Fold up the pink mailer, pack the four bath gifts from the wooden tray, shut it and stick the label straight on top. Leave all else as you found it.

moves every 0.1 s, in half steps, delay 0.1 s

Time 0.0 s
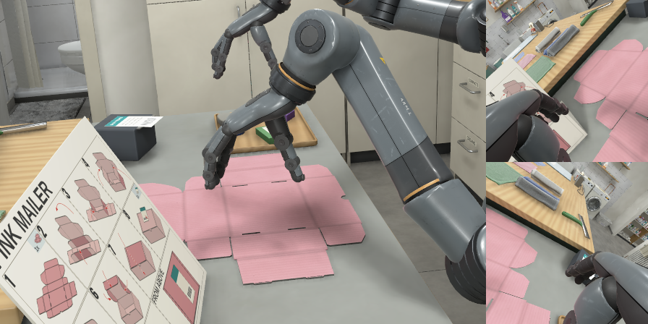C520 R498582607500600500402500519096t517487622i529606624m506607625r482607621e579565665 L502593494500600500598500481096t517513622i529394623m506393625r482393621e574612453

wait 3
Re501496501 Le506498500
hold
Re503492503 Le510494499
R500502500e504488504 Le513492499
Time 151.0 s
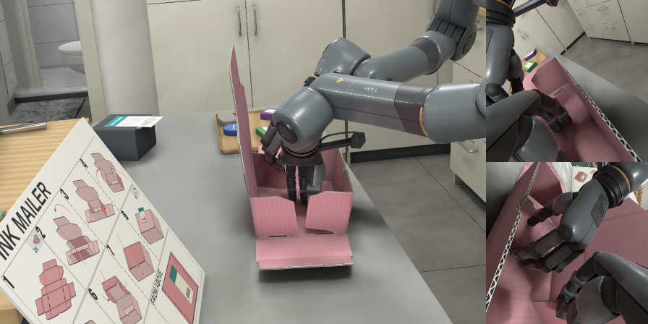C520 R513619572455585527447499415000t517540623i524553624m506554624r488542617e608578641 L525630546499600501498501400052t516484623i527415625m506415624r484415621e583564462

R498522504
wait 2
R503524503
R504524502
R506522500
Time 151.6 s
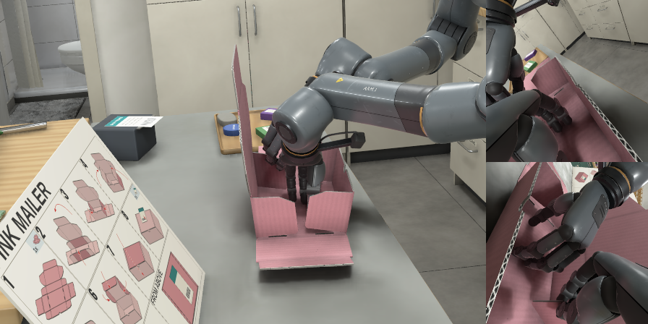C520 R513619572455585527447499415000t517540623i524553624m506554624r488541617e609578641 L525630546499600501498501400052t516484623i527415625m506415624r484415621e583564462

R507522499
hold
hold
hold
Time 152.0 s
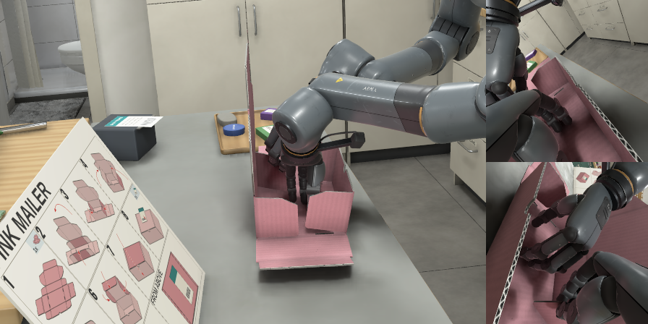C520 R514620572455585528447499415000t517540623i524553625m506554624r488541616e610578641 L525630546499600501498501400052t517484623i527415625m506416624r484415621e583564462

L500508489t501495500i499508500m500508500r501507500
L499484487t501484498i499514499m500511499
L497450491t502470493i498521497m500514498
L497422497t502472493i499517497m500510498
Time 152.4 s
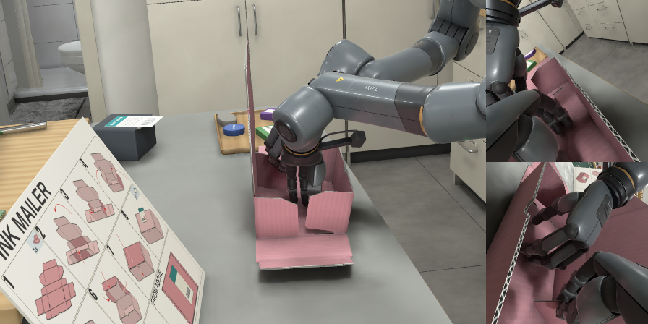C520 R514620572455585528447499415000t517540623i524553625m506554624r488540616e610579641 L525628544500600500498500400042t517480623i526422624m506422624r484420621e584564460

L499414496t499514502i501494501m500497501
L499444496
R503518503 L497482500m500492502
Lm500493501
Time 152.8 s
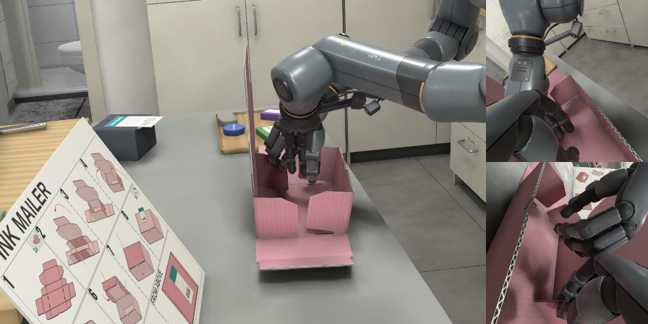C520 R514620572456585527447499415000t517540623i524554625m506554624r488541617e610578641 L525613543500600500498500400031t517475622i526427624m506427624r485422621e583559456

R497502500500500500500 L497502500500500500500t500503501m500494501
Lm500494500
Rr500506503 Lm500496500
R503508500
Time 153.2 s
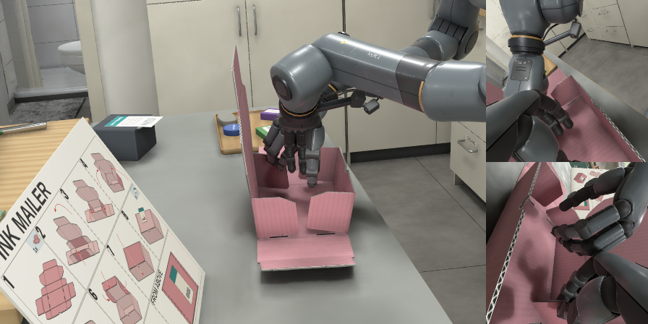C520 R514619572455585526447498415000t517541623i524553624m506555624r488543618e610578642 L525613543500600499498499400046t516484624i526423624m506421625r485422621e583559455

hold
Rm500489495r500504502
L500500500m500499500
R504512499 L499488484504500499500
R506518497502500496500 L496470463510500499500m500500501
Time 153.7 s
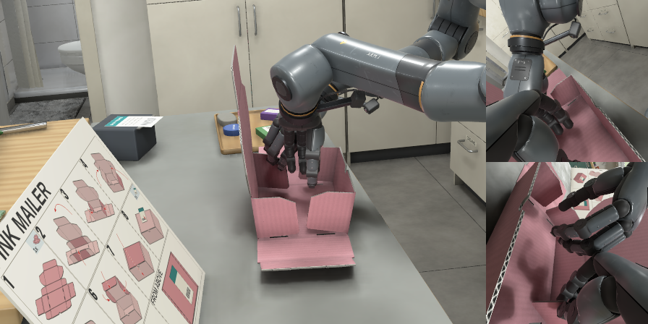C520 R514619572455586526447498415000t516541623i524553624m506555624r488543618e610578642 L525612542500600500498500400046t517484624i526423624m506420625r485422621e583559455

R507522499503500494500 L493462449514498500500m500501500
R508526500503500492500 L493462446516498499500m500502500
R507524502 L493474425521500497500m500502499
Rt506530484m500491496 L491490396527500497500
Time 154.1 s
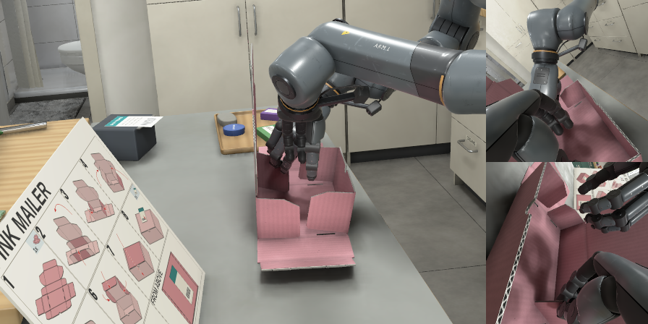C520 R515620572456586527447500415000t517541623i524554625m506554623r488540616e610578641 L524604531499599512499512401046t517484624i526423624m506421625r485422621e588555448

L490500378531500498500m500501500
L490504372533500497500
L490516381527500497500
L491532396520500498500
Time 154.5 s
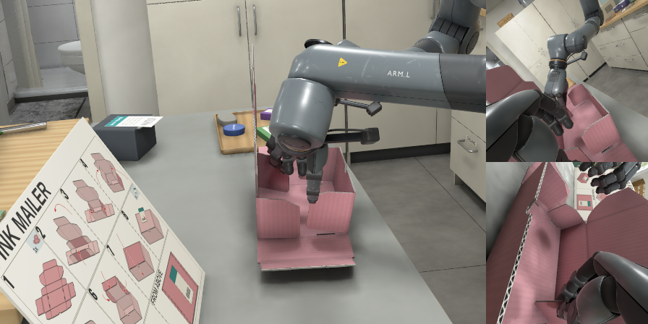C520 R515621572456586527447500415000t517541623i524554625m506554623r488540616e610578641 L522603506500594534499534406045t517484624i526423624m506422625r485422621e600552440

L494546418511502498500
L499556438
L499554455
L498544469
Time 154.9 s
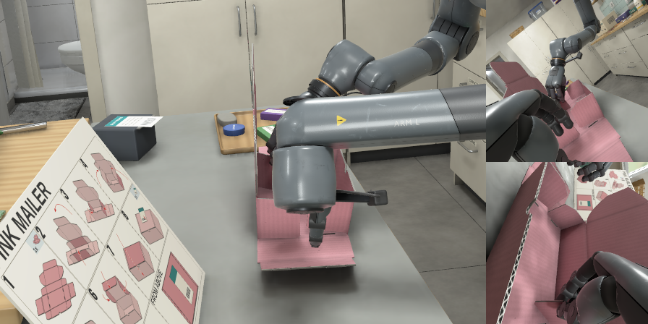C520 R515621572456586527447500415000t517541623i524554625m506554623r488540616e611578641 L521612489500591541499541409045t517484624i526423624m506422625r485422621e601554442

L498526480
L499512493
hold
Rt507530485m500492497
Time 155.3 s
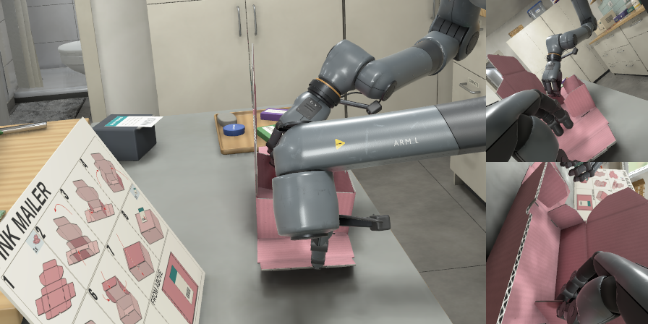C520 R515621572456586527447500415000t517541623i524554625m506554623r488540616e611578641 L521617486501591541499541409045t517484624i526423624m506422625r485422621e599555443

L497500500
hold
hold
L494502500
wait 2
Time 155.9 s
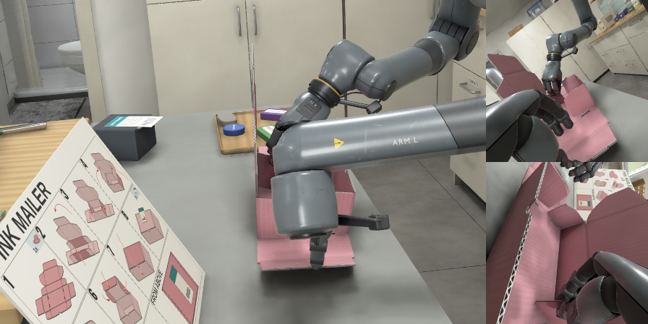C520 R515621572456586527447500415000t517540623i524554625m506554623r488540616e610578641 L521617486501591541499541409045t517484624i526423624m506422625r485422621e599555443

hold
R501522501 L500518500
R501524501 L500536503503500500500
R503528503 L501542507506500500500
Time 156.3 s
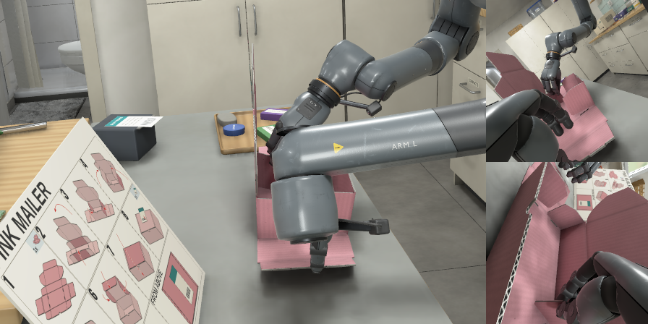C520 R515621572456586527447500415000t517541623i524554625m506554623r488540616e610578641 L521620486501591541499541409045t517484624i526423624m506422625r485422621e599556444

R503530503t504531484m500491496r499509505 L501540510504500499500
L499528517
L498512524500500500500
L498502527
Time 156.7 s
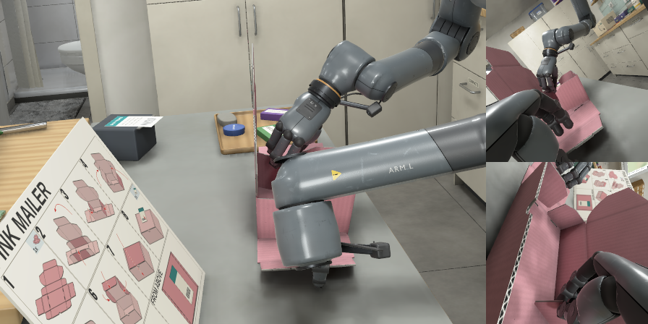C520 R515621572456585527447499415000t517541623i524554625m506554623r488540616e611578641 L522626489501590544499544410045t517484624i526423624m506422625r485422621e597560448

L498500527
L496492525
L496482523
L496474520
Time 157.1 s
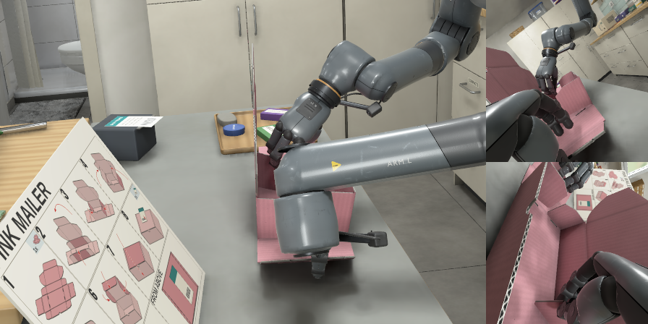C520 R515621572456585527447499415000t517541623i524554625m506554623r488540616e611579641 L522625494501590543499543410046t517485624i526423624m506422625r485422621e598561448

L496472520503500500500t500499499e506490489
L496470520
L496468520503500500500
L496466523
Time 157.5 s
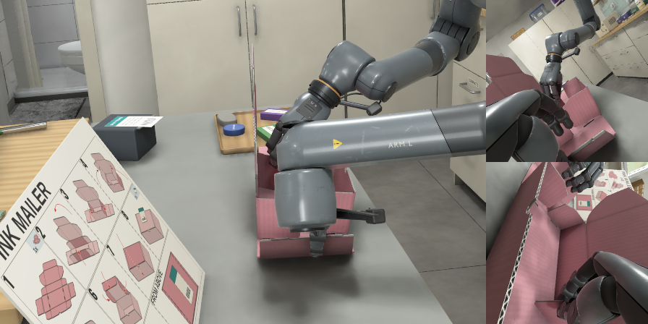C520 R515621572456585527447499415000t517541623i524554625m506554623r488540616e611579641 L522618498500590544499544410045t517485623i526423624m506422625r485422621e599559446

L496466523
L495466524501500499500t501498500
L496470523t501497500
L497482514
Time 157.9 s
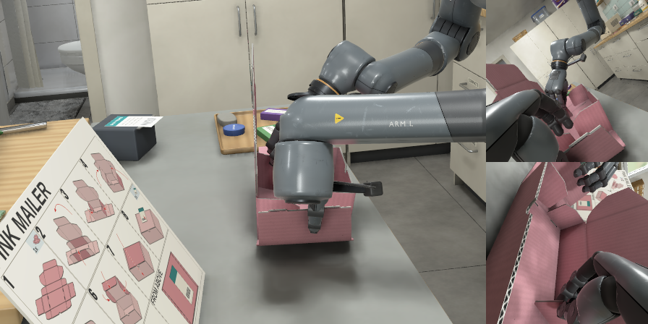C520 R515621572456585527447499415000t516541623i524554625m506554623r488540616e611579641 L522610503501589545499545411046t517486623i526423624m506422625r485422621e601558445

L497496506t500497501
Lt500497501
hold
Lt500497500
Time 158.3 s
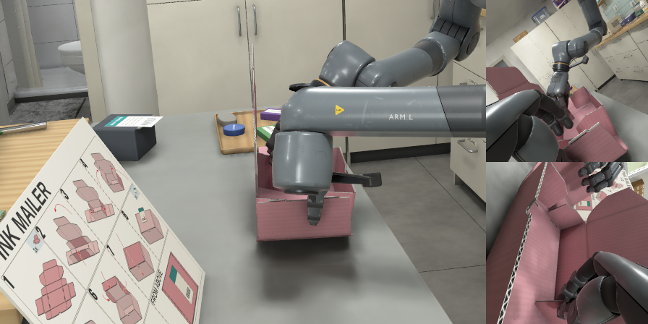C520 R515621572456585527447499415000t516541623i524554625m506554623r488540616e611579641 L522609504501589545499545411046t517485624i526423624m506422625r485422621e601557444

hold
L496500504
L497492517
L498484530
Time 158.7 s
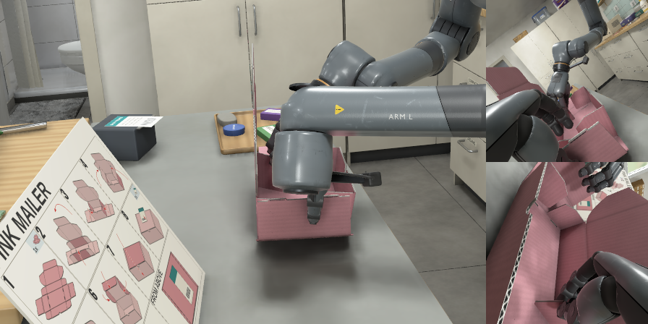C520 R515621572456585527447499415000t516541623i524554625m506554623r488540616e611579641 L522608505501589545499545411045t517484624i526423624m506422625r485422621e601557444

L497480538t500497499
L497480541
L497480544503500500500
L497482547507498499500e496504504
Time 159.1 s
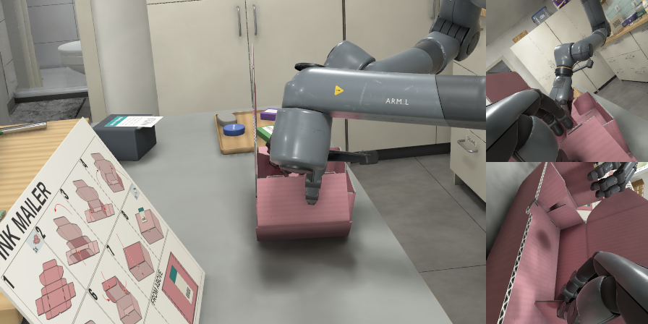C520 R515621572456585527447499415000t516541623i524554625m506554623r488540616e611579641 L522604513501589545499545411047t517486623i526423624m506422625r485422621e600557444

L497484552511500500500e494508508
L497486558514500500500t499485500
L495490562520500501500t498479499
L495494562523502501500t497473499
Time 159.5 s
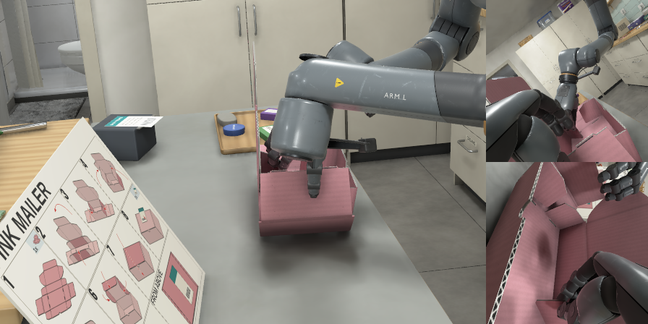C520 R514621573456585528446500416000t516541623i524555625m506553623r488537614e610578641 L523600521501586550500550414064t520503623i526423624m506422625r485422621e600558445

R513528491 L495500562525502501500t496467498
L495502559528502501500t496462497
Rr499514507 L496506542520502501500t495463495
R499504499t507523488m500493497r500505501 L498502507t498490498
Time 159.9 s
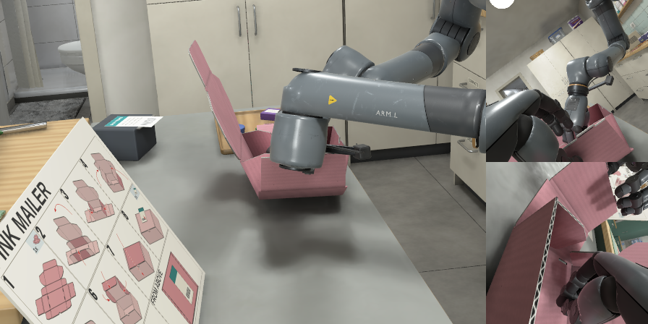C520 R515624572458587527446501416000t514548620i524551624m506552623r487547620e611579641 L522600531502578563499563422035t518474622i526423624m506422625r485422621e599564451

Lt499509502
Ri499484492 Lt500516504
R501500499t506524487m500491496r500501500 Lt501514503
L500502500t501508501
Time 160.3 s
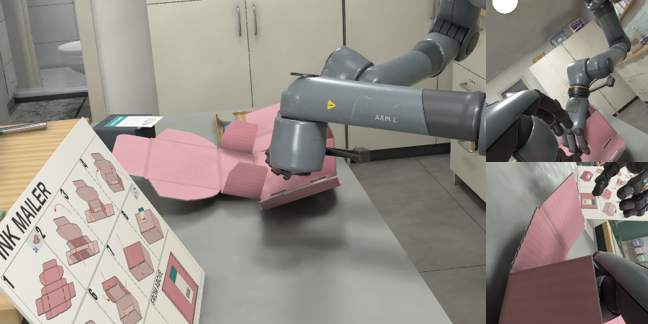C520 R516624572459587527447501415000t514547621i524551624m506553624r487551621e611579641 L522600531501577564499564423039t516479623i526423624m506422625r485422621e599565452

Rt506520489i499485493m500492496 L501502501
Rt504513493i499490496m500495497
Rt503505497i500495498m500498499
Rt502497500i500499500m500501500 L501502501
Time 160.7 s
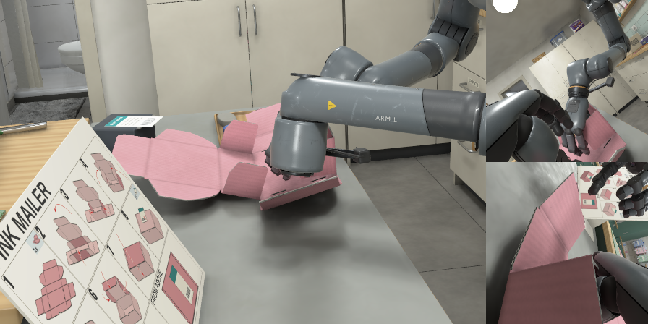C520 R515624572459587527447501415000t515547621i524551624m506553624r487551621e611579641 L522600531501577564499564423045t517484624i526423624m506422625r485422621e599565452

R499502501t501495501i500501501m500501501
L499500501
R499490501t501495501i500504501m500504501r500503501 L500492500t500506500i501494500m500494500r499494500
R497472503t500486501i501514502m500512501r499509501 L500484500t500508500i501492500m500493500r499493500
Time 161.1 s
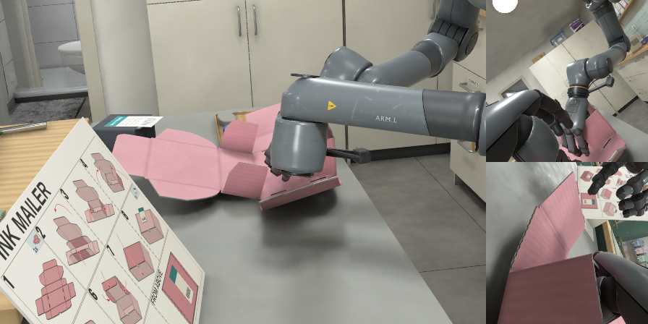C520 R515624572459587527447501415000t515541622i524553625m506554625r487552621e610579641 L522600532501577564499564423045t517484624i526423624m506422625r485422621e599565452

R493460504t500477501i502519501m500521500r498520501 L500474500
R490454504t500477501i502519500m500516499r498524500 L500466500499498501500i500497500m500497500
R490446507i501515499m500513500r498517499 L502464496492494500500
R491440508t501493500i501508499m500506500 L506464489480492496500e507464463
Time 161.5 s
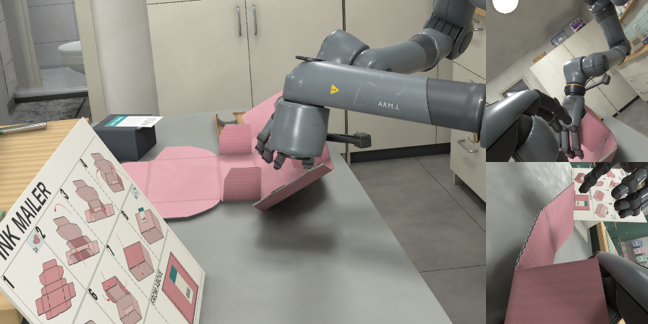C520 R513615573459587527447501415037t515519623i526572626m506573625r485573622e608578643 L522594532500578563500563422059t517491624i527415625m506415625r484416621e599563450

R494434511t501498500 L509468486473488495500e504454458
R495428515 L509478486472486496500e507454461
R499424523497496494500i500500499m500500499 L510486488472486496500e504454466
R508426526495490486500 L510488488470486495500
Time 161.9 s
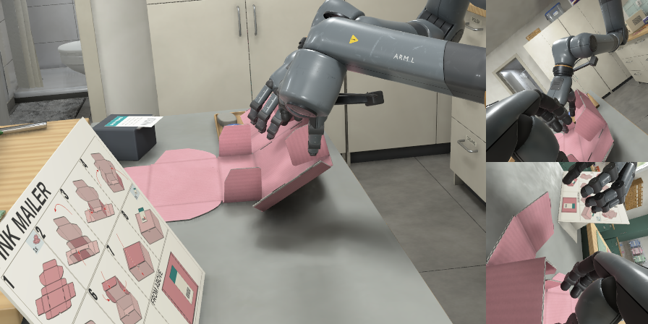C520 R512600576459587527447501415046t516515623i526578625m506578625r485577621e604576646 L524588528498589546510546412060t517492624i527415625m506415625r484415621e601555442

R519442526491482476500t501501501 L509488486470486495500
R526460525488476467500 L509488486470488498500
R530472524486474464500 L510490488470488498500
R530480521484474463500e485480522 L509490486470486495500
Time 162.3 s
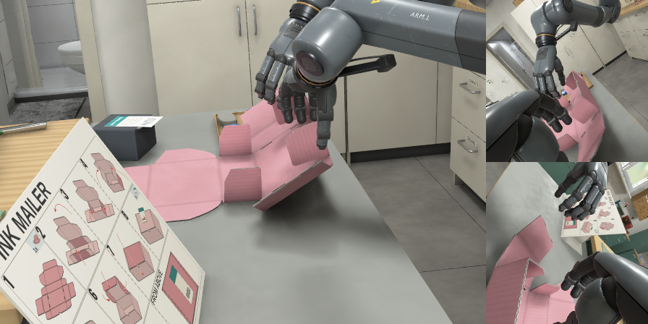C520 R517588581474595515460503408045t517516624i526578624m506578624r485577621e599569654 L526586524498597524520524405060t517492624i527415625m506415625r484415621e600545436

R529484519487474463500e484486512 L509490486470486495500
R528486518487476466500 L508490488472486496500
R521492513490482474500 L505492490479490498500
L503498497490496498500
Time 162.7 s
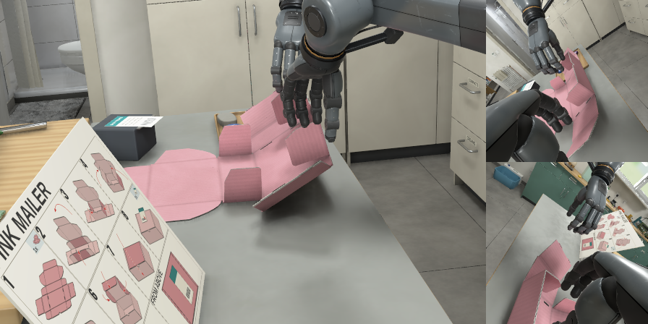C520 R524585585497600502479501402045t517516624i526578624m506578624r485577621e596565658 L528584521500600502531502405060t517492624i527415625m506415625r484415621e598539434

R500500503
L500500500
hold
hold
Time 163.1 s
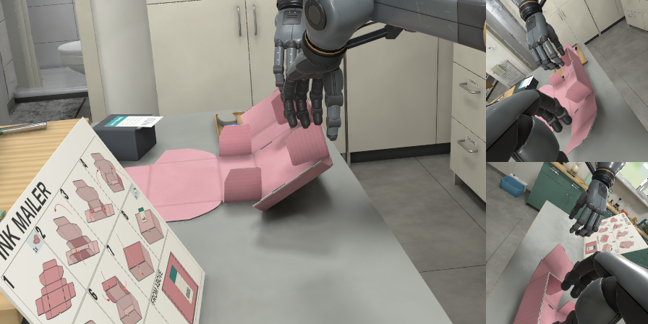C520 R525585585500600501481501402045t517516624i526578624m506578624r485577621e595564658 L528584521500600500532500405060t517492624i527415625m506415625r484415621e597538434

R501500499
R504500499 L501498499
hold
hold
hold
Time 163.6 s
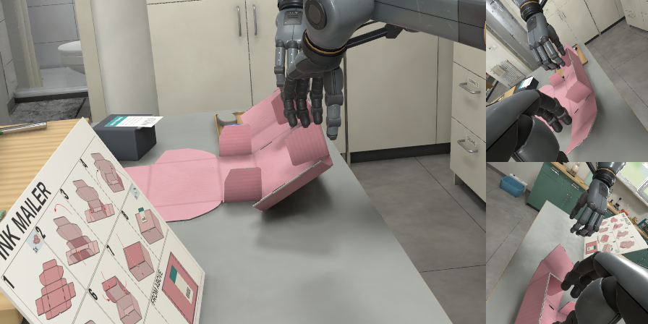C520 R525585585500600501480501402045t517516624i526578624m506578624r485577621e595564658 L528584520500600500531500405060t517492624i527415625m506415625r484415621e597538434

hold
B498500495
B496500485
B493500473
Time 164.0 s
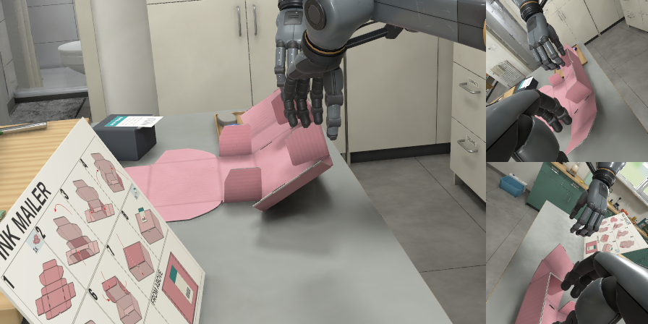C520 R526585586500600501480501402045t517516624i526578624m506578624r485577621e596564658 L529584521501600500531500405060t517492624i527415625m506415625r484415621e597538434

R503498503 L503498503 B489500461
L501498504 B486501452
R504500504 B484501444
R503500503 L501500501 B482501438
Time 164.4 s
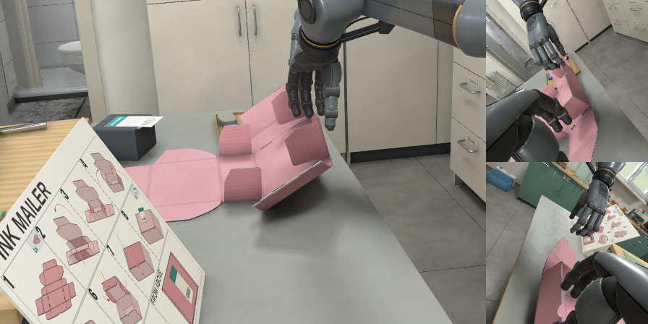C520 R536585599500600501468501405045t517516624i526578624m506578624r485577621e611564662 L530584535500600500519500402060t517492624i527415625m506415625r484415621e589538439

B480501432
B479502425
L501498501 B478502421
B477502421
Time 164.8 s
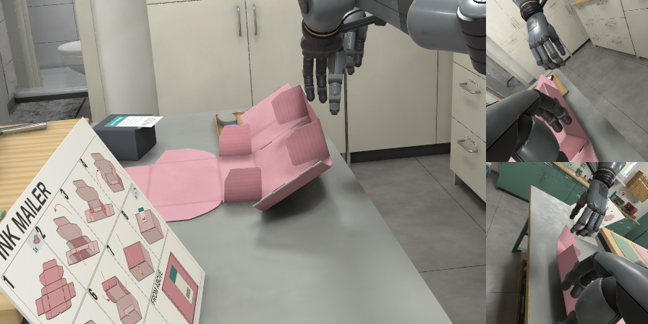C520 R556585619501600501449501414045t517516624i526578624m506578624r485577621e642564664 L537584557501600500498500400060t517492624i527415625m506415625r484415621e574538451

B476502422
B477502422
B478502425
B479502430
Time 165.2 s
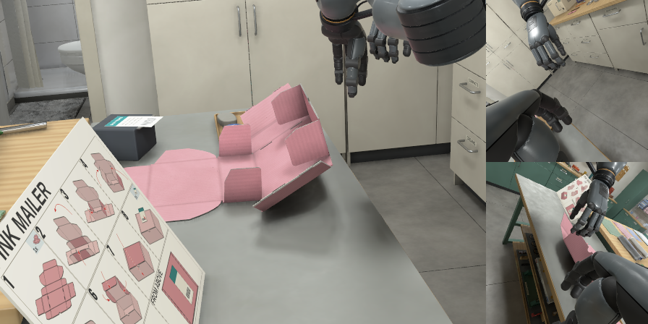C520 R584585635501600501430501429045t517516624i526578624m506578624r485577621e678564658 L551584580500600500474500403060t517492624i527415625m506415625r484415621e561538468

B481502436
B484501444
B486501452
L497502497 B488501461
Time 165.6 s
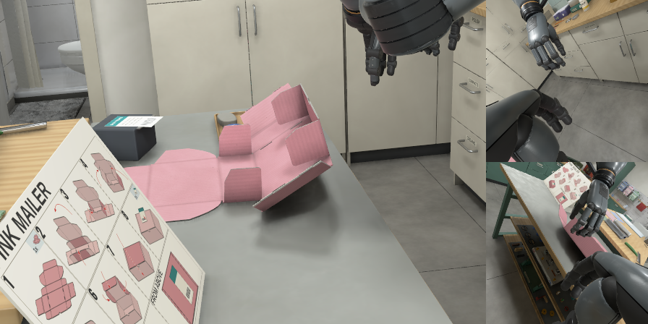C520 R608585643501600500417501444045t517516624i526578624m506578624r485577621e706564647 L565584595500600500456500410060t517492624i527415625m506415625r484415621e553538484

B491501469
R499500499 L499500499 B494501480
R497500500 B497501490
R494500500 B503501494
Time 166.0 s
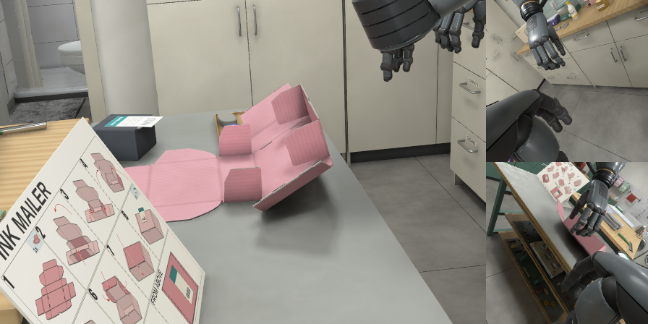C520 R619585645501600500413501451045t517516624i526578624m506578624r485577621e719564640 L572584600500600500449500414060t517492624i527415625m506415625r484415621e551538492

R497500500499500499500 B514500488
L496502501 B527500476
L496504507 B539499463
B548498454
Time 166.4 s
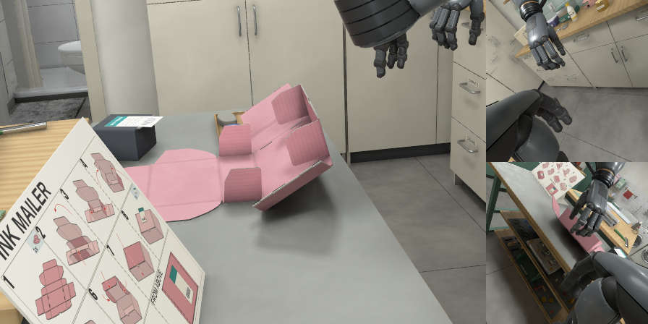C520 R618584652501600500411501454045t517516624i526578624m506578624r485577621e718564642 L569583609500600500445500416060t517492624i527415625m506415625r484415621e546538500

B556497447
L501500504 B560497444
R501500501 B562497443
B562497444
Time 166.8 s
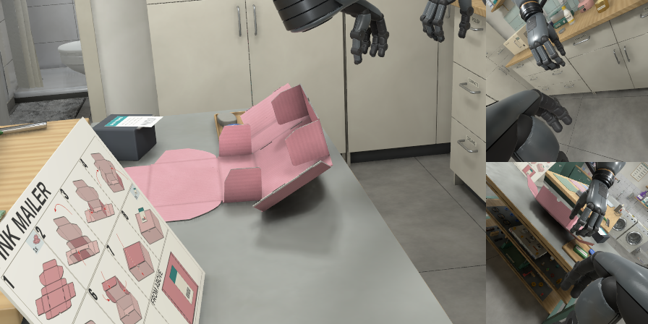C520 R619585678501600500405501469045t517516624i526578624m506578624r485577621e717564652 L564584644500600500433500426060t517492624i527415625m506415625r484415621e525538537

B558497447
B552497453
B544498461
B533498472
